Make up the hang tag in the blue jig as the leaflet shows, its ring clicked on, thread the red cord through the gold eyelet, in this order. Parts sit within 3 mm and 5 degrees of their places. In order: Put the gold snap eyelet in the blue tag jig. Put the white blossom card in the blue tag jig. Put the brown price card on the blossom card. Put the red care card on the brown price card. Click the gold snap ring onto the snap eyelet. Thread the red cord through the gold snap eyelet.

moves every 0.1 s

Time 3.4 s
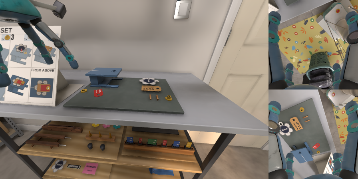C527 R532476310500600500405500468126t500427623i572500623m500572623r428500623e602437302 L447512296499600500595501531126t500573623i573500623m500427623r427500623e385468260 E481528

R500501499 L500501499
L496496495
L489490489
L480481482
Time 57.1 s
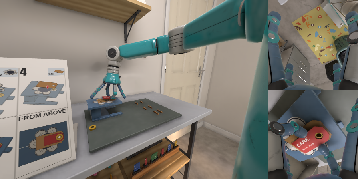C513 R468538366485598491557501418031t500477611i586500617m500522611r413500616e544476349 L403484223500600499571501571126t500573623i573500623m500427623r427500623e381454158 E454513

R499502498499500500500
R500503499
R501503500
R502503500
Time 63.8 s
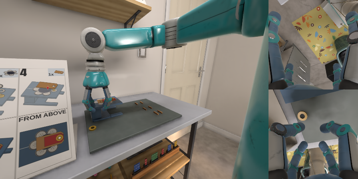C513 R466536330500600499589500455040t500471623i525500622m500525622r475500622e536471348 L403485223500600499571501571126t500573623i573500623m500427623r427500623e381455158 E454513

R494510492501497500500t500501501i503500501m500503501r497500501
R495509493501497500500
R497506496t500501500
hold
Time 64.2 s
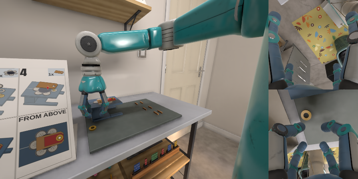C513 R464538328500600500591500458041t500472623i527500623m500527623r473500623e532472347 L403485223500600499571501571126t500573623i573500623m500427623r427500623e381455158 E454513

Rr499500500
R501500499
R500501500
R493503503
R486507505
R488513504
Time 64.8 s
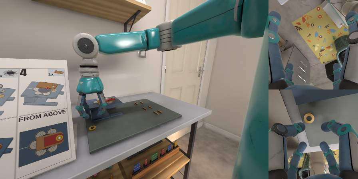C513 R461540330500600500591500458042t500472623i528500623m500527623r472500623e530474346 L403485223500600499571501571126t500573623i573500623m500427623r427500623e381455158 E454513

R493518503
R497521502
R499521500
R500520499
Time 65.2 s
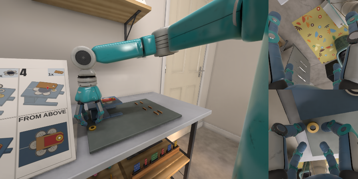C513 R459548331500600500591500458042t500472623i528500623m500527623r472500623e527479346 L403485223500600499571501571126t500573623i573500623m500427623r427500623e381455158 E454513

R501519499
R501515499
R501510500
R501505500
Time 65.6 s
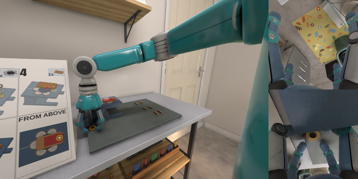C513 R459554331500600500591500458042t500472623i528500623m500527623r472500623e527482346 L403485223500600499571501571126t500573623i573500623m500427623r427500623e381455158 E454513

hold
R500501499t500504500i496500500m500496500r504500500
Rt500505500i495500500m500495500r505500500
hold
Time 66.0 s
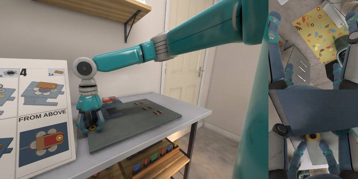C513 R459555331500600500591500458037t500475623i526500623m500525623r475500623e526482346 L403485223500600499571501571126t500573623i573500623m500427623r427500623e381455158 E454513

Rt500505500i495500500m500495500r505500500
Rt500505500i495500500m500495500r505500500
Rt500505500i495500500m500495500r505500500
Rt500505500i495500500m500495500r505500500
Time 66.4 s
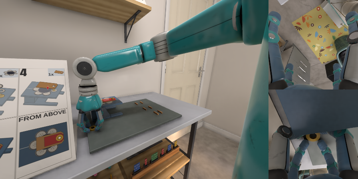C513 R459555331500600500591500458026t500481623i520500623m500520623r480500623e526482346 L403485223500600499571501571126t500573623i573500623m500427623r427500623e381455158 E454513

Rt500505500i495500500m500495500r505500500
Rt500501500i495500500m500497500r505500500
Rt500502499i496500498m500495498r504500498
Rt500506496i491500495m500490495r509500495
Rt500506497
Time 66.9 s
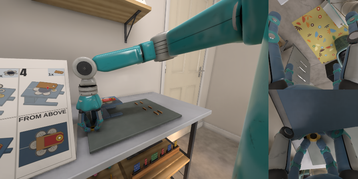C513 R459555331500600500591500458021t500483623i517500623m500517623r483500623e526482346 L403485223500600499571501571126t500573623i573500623m500427623r427500623e381455158 E454513

Ri492500496m500492496r507500496
Rr506500498
Rt500502499i493500497m500494497r506500497
Rt500503499i492500497m500492497r507500497
Rt500504498i491500496m500491496r509500496
R501502500t500505498i490500495m500490495r510500495
R501499500i488500494m500489494r511500494
R501495500t500506497i487500494m500487494r512500494
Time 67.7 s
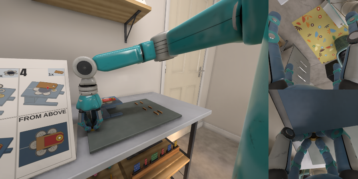C513 R459554331500600500591500458014t500487621i515500622m500514622r486500622e527482346 L403485223500600499571501571126t500573623i573500623m500427623r427500623e381455158 E454513

R500487499t500507496i486500493m500486493r514500493
R500482499t500508496i485500492m500485492r515500492
R501480499t500509495i483500491m500484491r516500491
R501480500e501483500
